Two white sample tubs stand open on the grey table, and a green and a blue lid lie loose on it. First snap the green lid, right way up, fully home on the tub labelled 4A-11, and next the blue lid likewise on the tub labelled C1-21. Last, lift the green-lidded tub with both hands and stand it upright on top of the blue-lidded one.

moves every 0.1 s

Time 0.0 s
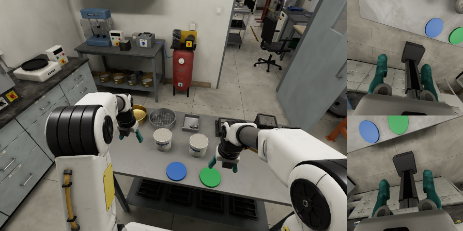C543 R544645333500600500598500480072e546550267 L453646369500600500598500480072e458557300

R500499499 L500499499
R500501499 L500501499
R500505498e500506501 L500505499e500506501
R501511498e500512500 L500511499e500512500
R501517499e500519500 L501517498e500519500
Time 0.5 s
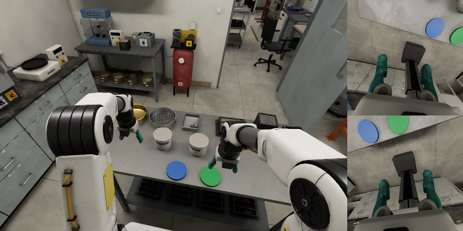C543 R544645333500600500598500480072e546550267 L453647369500600500598500480072e458557300

R500522499e500522501 L501521498e500522501
R500527499e500524503 L500526499e500524502
R500527498e500524503 L500527499e500525503
R501524499e500524502 L500524499e500524501
R501522499e500523500 L501522498e500523500
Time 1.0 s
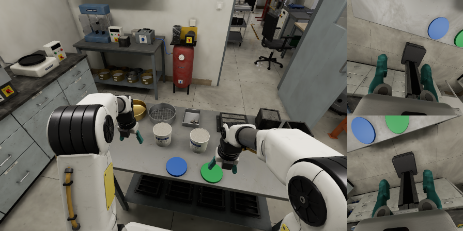C543 R544647333500600500598500480072e546549268 L453648369500600500598500480072e458556301

R500522499e500523500 L500521498e500523500
R500523498e500523501 L500522498e500523501
R500521499e500522500 L500520499e500522501
R501521499e500522501 L501521499e500522501
R500520499e500522500 L501520499e500522500
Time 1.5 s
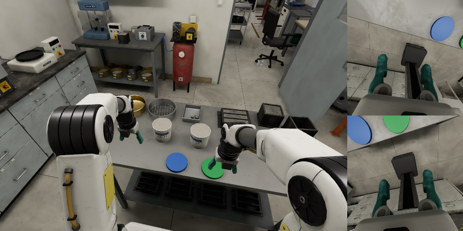C543 R544647333500600500598500480072e546549268 L453648369500600500598500480072e458556301

R500521499e500523500 L500521499e500523500
R500522499e500523500 L500522499e500524501
R501522499e500523500 L500522499e500524501
R501521499e500523500 L501521499e500523500
R500522499e500523500 L500521499e500523500
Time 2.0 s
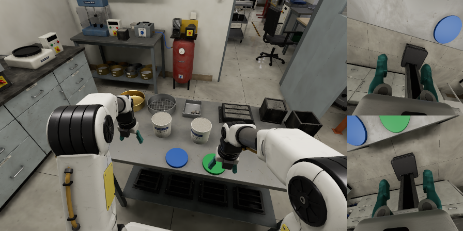C543 R544647333500600500598500480072e546549268 L453648369500600500598500480072e458556301

R500522499e500523500 L500521499e500523500
R500521498e500523500 L500521499e500523500
R501517499e500522497 L501517499e500522498
R500511499e500517497 L500511499e500517498
R500505499 L500505498
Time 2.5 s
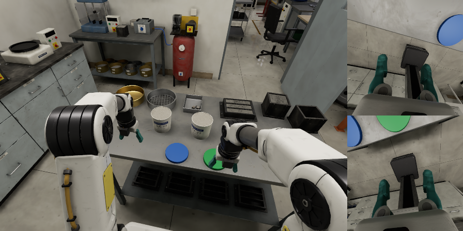C543 R544645333500600500598500480072e546550267 L453646369500600500598500480072e458556300

hold
L501500499
hold
hold
hold
R502501500501498500500 L500500502502502500500
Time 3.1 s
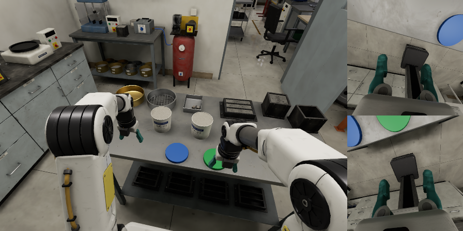C543 R544645333500600500598500480072e546550267 L453646369500600500598500480072e458557300

R503503502501497500500 L500502506503505501500
R505506504501494501500 L501504512506509502500
R507509507502491501500 L502506517508513502500
R508511509503489501500 L502507521510516502500
R509512510503488501500 L501508522510517502500
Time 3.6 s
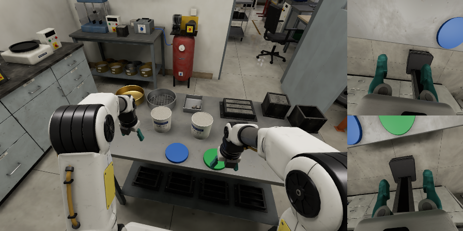C543 R547649336499600502600501492072e546551270 L454649376499599510593505464072e458558302

R509512509502488501500 L501507523511518503500
R509512509503488501500 L502507523512518503500
R509512509503488501500 L502507523512518503500
R509512510503488501500 L502508523511518502500
R509511510503488500500 L502508523511518502500
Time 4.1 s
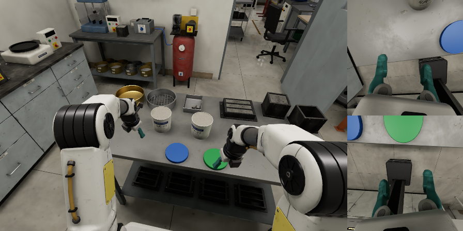C543 R550654340496600505599503511072e548554277 L454653387500597526580516442072e456561307

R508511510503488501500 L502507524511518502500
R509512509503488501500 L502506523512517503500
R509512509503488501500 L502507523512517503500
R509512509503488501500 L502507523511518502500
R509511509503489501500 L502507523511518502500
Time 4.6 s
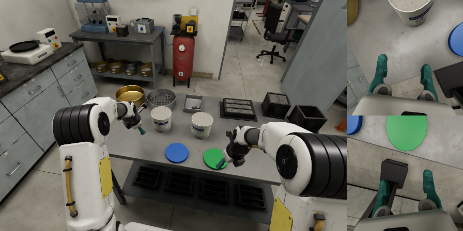C543 R555661346493599509594504533072e552557283 L456657400507590543556532424072e450567312

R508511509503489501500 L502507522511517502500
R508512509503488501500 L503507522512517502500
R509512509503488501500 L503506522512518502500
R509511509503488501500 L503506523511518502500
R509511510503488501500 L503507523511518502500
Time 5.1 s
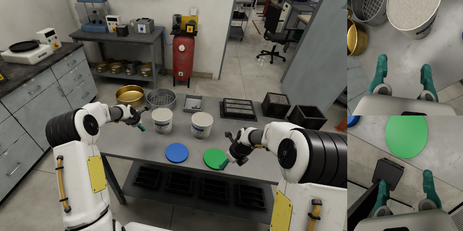C543 R559667351489599511585503552072e557562289 L457661411519581555530548418072e439576317

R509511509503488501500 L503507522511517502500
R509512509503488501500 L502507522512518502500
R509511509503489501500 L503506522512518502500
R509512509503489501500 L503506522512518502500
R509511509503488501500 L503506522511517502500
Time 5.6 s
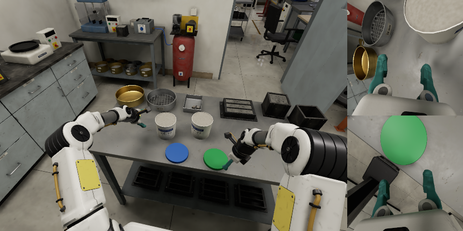C543 R564673356485598513573502568072e563568293 L459665423534572561504564423072e429593322

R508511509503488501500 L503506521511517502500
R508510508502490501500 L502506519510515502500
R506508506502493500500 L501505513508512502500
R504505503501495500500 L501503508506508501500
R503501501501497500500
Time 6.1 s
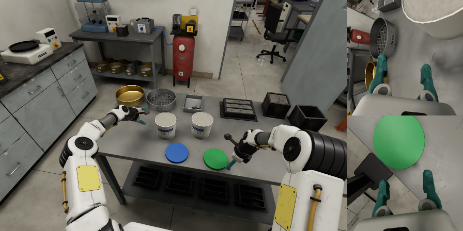C543 R567678360482597514562500579072e568573296 L460668431546564561485573434072e427610325

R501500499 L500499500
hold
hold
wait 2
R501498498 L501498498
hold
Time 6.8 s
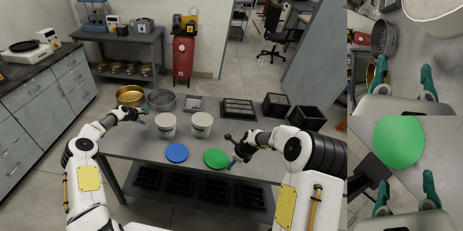C543 R567678360482597514561500579072e569573297 L460668432547564562485574435072e427611325

L501498498
hold
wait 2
R500493501501499500500 L503493498
R500484503 L506487496499499500500
R499469507503498500500 L510477494498498500500
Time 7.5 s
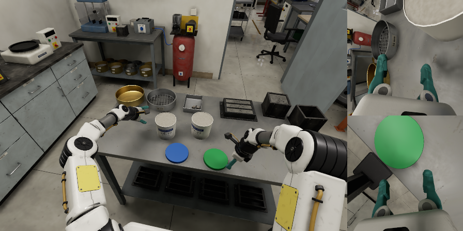C543 R567676361482597514560499580072e568572295 L461666431546564562485574434072e427608324

R498457510504496500500 L514469492498497499500
R497448513505495500500 L517462491498496499500
R497447515505495499500 L519461491497495499500
R497452521507494499500 L525465489496494500500
R496463525508492499500 L531473486495493499500
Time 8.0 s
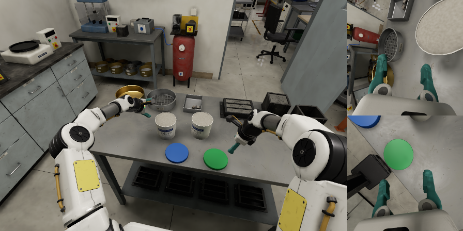C543 R566653368482596521554492584072e565564289 L469650428542566562491571430072e431591322

R495477533510490499500 L541483482494491499500
R493488539513488499500 L548492480492489499500
R492496543515487499500 L553497478492487498500
R492499543515487499500 L553500477492487498500
R492505541514487499500 L549505477492487499500
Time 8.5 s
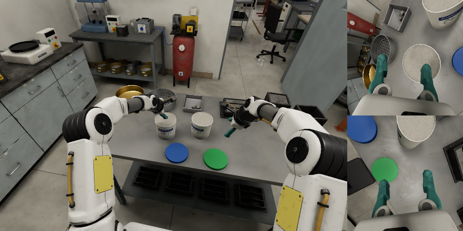C543 R562646387478591536536473589072e567571295 L491646418532572561508562422072e450574319

R492512539514488499500 L546512478492488499500
R493524534513490499500 L541524481493489499500
R494534530511491499500 L536534483494491499500
R494540525510492499500 L531540485495492499500
R495540522509494499500 L526540487496493499500
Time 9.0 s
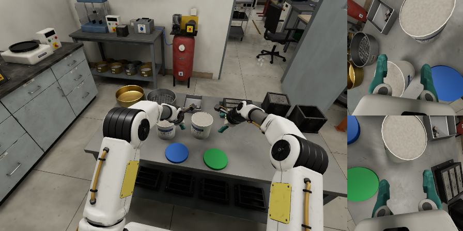C543 R559659404472583548519456588072e570588305 L511659409524579557523553418072e473575318

R496532516507495499500 L520531489497495500500
R497521510505497499500 L513520492498497500500
R498510504 L506509495
hold
hold
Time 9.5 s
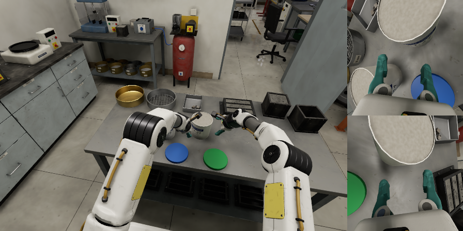C543 R558669409470580552514450586072e570597309 L517669406521580556528550418072e481579319

hold
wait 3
L498499499
hold
hold
hold
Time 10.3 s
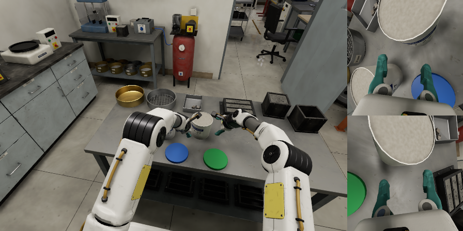C543 R558669409471580552514450585072e570597309 L517669406521580556527550418072e481579319

R497504502 L503504504
R494510507 L507510509
R490518514 L512519516
R488522517 L515522519
R486519513 L517518516
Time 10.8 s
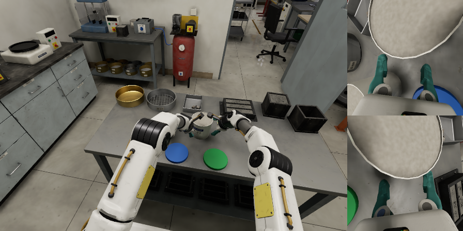C543 R554676415470580552514450586072e565608313 L522676413521581555527549417072e483589323

R486512506 L517511509
R491504499 L515504501
R497500493 L515501494
R504499488 L512499490
R507498487 L511498487
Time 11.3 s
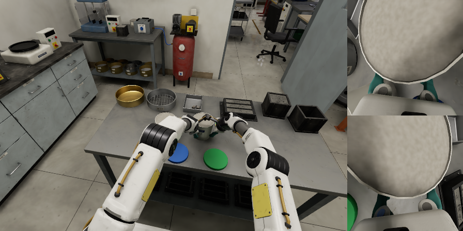C543 R553678414471580552515450585072e564610313 L528678412521580556528550418072e488594323

R511496489 L502496488
R514494492 L492494490
R515494495 L487494493
R511495496 L488496495
R506497498 L493498497
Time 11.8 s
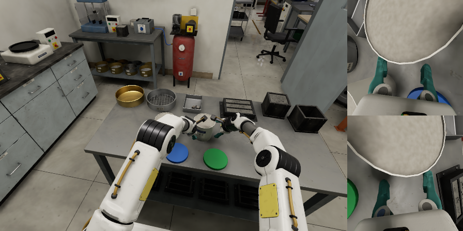C543 R559677412471580552514450585072e569606311 L525677409521580556527550418072e487589322

R502498498
hold
hold
hold
R499491499 L499491499
R499481499 L499481499
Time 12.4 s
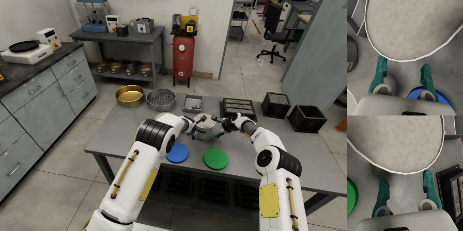C543 R559676412471580552514450585072e569605311 L524676409521580556527550418072e486588321

R499466498 L499465499
R500456496499500500500 L500455497
R501458490497502501500 L501458492498499500500
R502469482495505501500 L503470485495499500500
R503489470491510501500 L506490475491499500500
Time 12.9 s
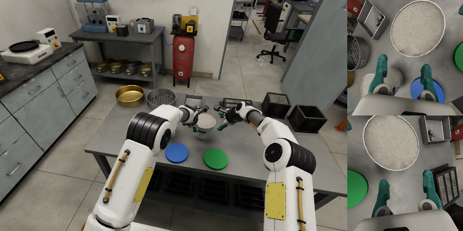C543 R560659409472582550517453586072e570592307 L525659406521582554528548417072e483577317

R504506460488513502500 L507506468488499499500
R505517454486515502500e496473487 L508517462486499499500
R507520452486515502500e494477488 L509520460485498499500
R506521451485515502500 L509521459485498499500
R506521451485516503500 L509521460486499499500
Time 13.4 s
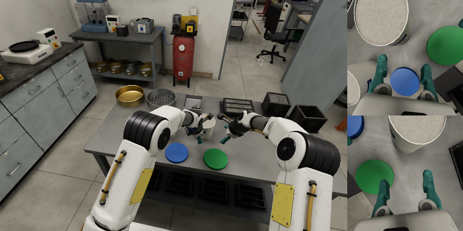C543 R562665388479590538540472587072e568578300 L529665389521591535531528409072e483575314

R505521451485516502500 L509520460486499499500
R505521452485515502500 L509521460485499500500e506504501
R505521453485514502500 L509520461486499500500
R505519456486514502500 L508518464487499499500
R504515465489511501500 L506513472490499499500
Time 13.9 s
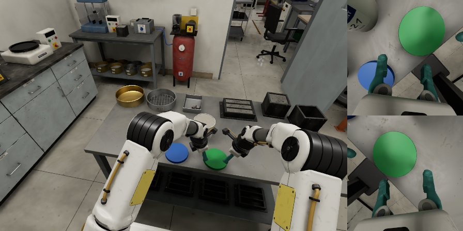C543 R565676365483596521562494578072e566572297 L533676370521597514533506406072e485576314

R502509477493507501500 L503508482493499499500
R500504488496504501500 L501504491
hold
hold
R499500499 L499499499
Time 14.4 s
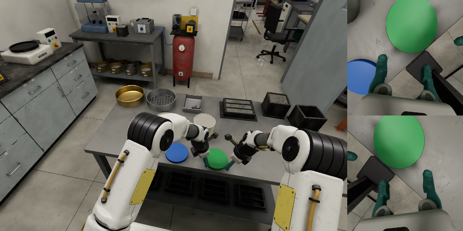C543 R566678359483597515568500574072e566571296 L534678366522597508534500406072e485576315

hold
R499503499500499499500 L500503499500500501500
R498510500 L501510499499501501500
R497519501499499498500 L502519499499501502500
R497526502498499498500 L503526500499501502500
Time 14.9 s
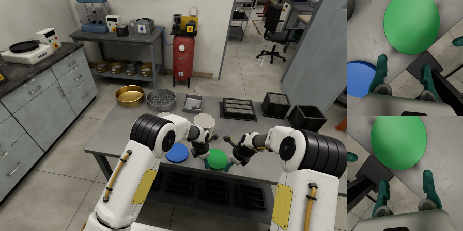C543 R565682360484598515567500574072e566574299 L535682366520598507533500406072e487579317

R496526502498498498500 L504526501500501502500
R495518504 L505518503500501501500
R494509505 L506509503
R492503506 L508503503
R492499505 L508499502
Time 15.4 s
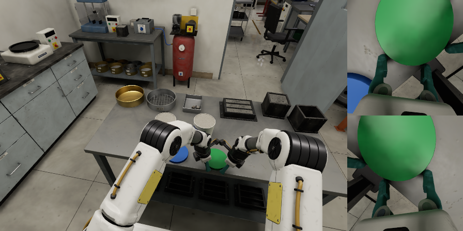C543 R563690362485598512566500575072e565580303 L538690367518598506532500405072e491587319

R492498504500501500500 L508497501500499500500
R491492503 L506491499
R490483502501501501500 L504483499501500498500
R486473502502500502500 L500473500501500497500
R483465505502499503500 L496465502501501496500
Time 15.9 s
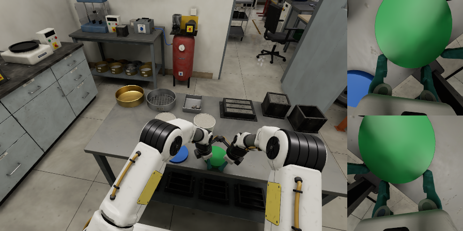C543 R561685363486598514568499573072e562577302 L538685368518598507534501406072e490584317

R480461507502499504500 L493460504501501496500
R478459508502499504500 L492459506501501496500
R478459509502499504500 L492458506501501495500
R477458509502498504500 L491457506501501495500
R476460509503498504500 L490459507501501495500
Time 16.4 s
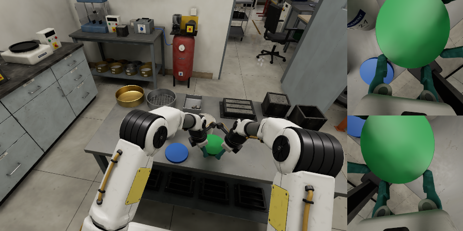C543 R555666368482597517569500573072e560568295 L532666372524597509534501406072e481572314

R475463510503499504500 L488463508501501495500
R470471513504499505500 L484471511501501493500
R464483517505499507500 L479482514502501492500
R459492520506498508500 L474491517503501491500
R456497521506498508500 L471497519503501490500
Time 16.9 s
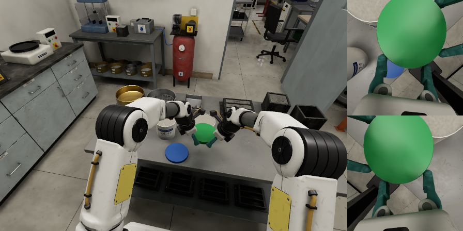C543 R543654375474593525569500573072e557566294 L520654380533594512534500406072e470567313

R455499521507499508500 L470500519503502490500
R453500521507499508500 L469501519504502490500
R454500522507499508500 L469501519504502490500
R453500522507498508500 L469500519504501490500
R454500522508498508500 L470501519504501490500
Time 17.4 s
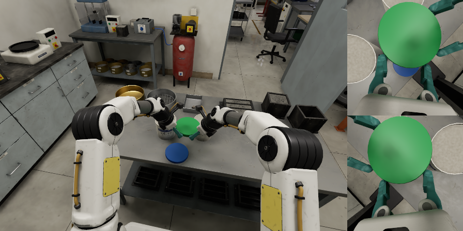C543 R526655385465588534569500572072e554572300 L504655390546587516534500406072e455571317

R454499522508499509500e488518515 L470501519504502490500
R455499521507499509500 L470501519503502490500
R455499521507499508500 L470501519503502490500
R456499521507499508500 L472501519504502490500
R457499520507499508500 L473501518504502491500
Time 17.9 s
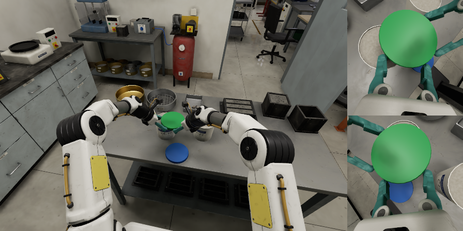C543 R506656398455577544570500572072e549581306 L484655402560577521533499406072e441581321

R464498516506499507500 L479501514503501492500
R472498511505498506500 L487501509503501494500
R482498505 L496500503502502496500
R489498501
R493497499501499501500 L507499497
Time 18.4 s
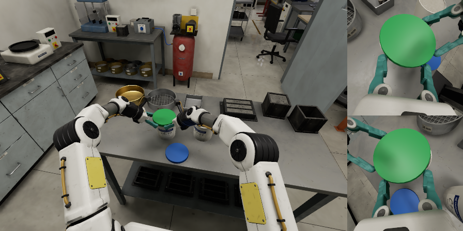C543 R497656403450571549569500572072e547587309 L475656407567571523533500406072e436588322

hold
R494498499
L508500497
R495503502503498500500 L509505501503502498500
R496509506506498499500 L510511504506502497500
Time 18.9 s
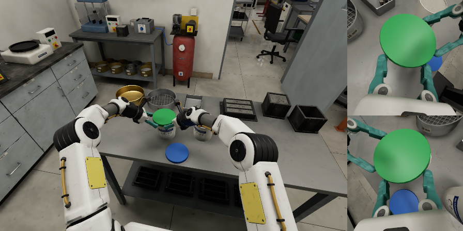C543 R497657404450571551570497572072e546587310 L475657409567570526534502406072e436588323

R496513508507498498500 L510515506507502496500
R496513507506499497500 L510515505506502496500
R496510505504499498500 L510512503504502496500
R495506503502499498500 L510508502
R496503503500499499500 L510504501499503498500
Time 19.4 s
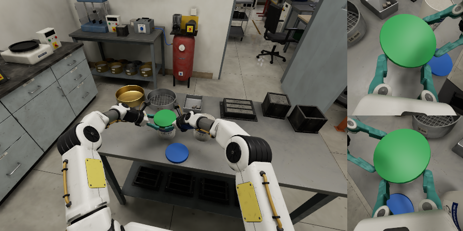C543 R497662407454569555569489571072e546592311 L476663412570564530534507406072e434596325

R496501504498499499500 L510502501498503498500
R496500503494498500500 L510501500494502498500
R495499501491498501500 L510501498491503499500e506519507
R495499500492499501500 L510500497492503500500e502519506
R495499498496499502500 L509500497495502501500e501513503
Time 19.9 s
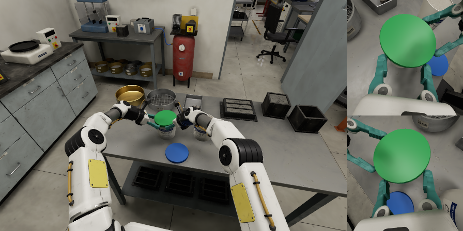C543 R498663409454575548569496572072e542596313 L477664413571566523533497406072e435602327

R496501498499499503500 L510499496498502502500
R496502498500499505500 L510500496500502503500
R496505498500499505500 L510502496500502503500
R495507498500499505500 L509504496501503503500
R495509498 L509504496501503503500
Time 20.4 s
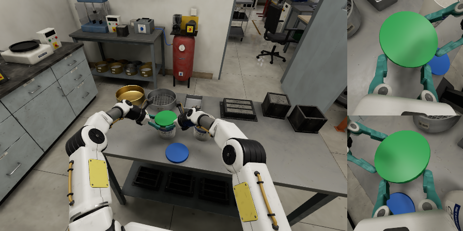C543 R498664409450572549570499572072e545597314 L477665414567571523534499406072e436601328

R495510498 L509505497
R495510498 L509506497
R495510498 L509507497
R494505499
hold
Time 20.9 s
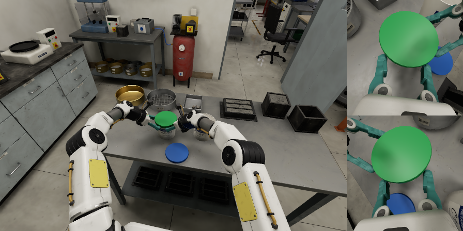C543 R498667409450572549570500571072e545599314 L477666414566571524534500406072e436601328

hold
hold
R498499498500498501500
L506500497499502499500
hold
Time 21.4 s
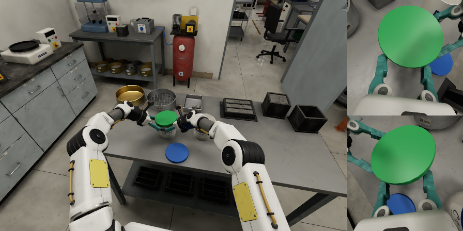C543 R497667409449571549570500572072e545599314 L478667413567571523533499406072e436602328

hold
R499498497 L502498497
R501497496 L499497497
R504497494 L495497496
R506497492 L492497495
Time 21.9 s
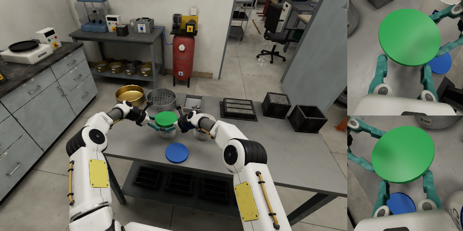C543 R498667407449571548569501573072e546598313 L476667412567571522532498405072e435602327

hold
R503498497 L498498497
hold
hold
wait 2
R501499498
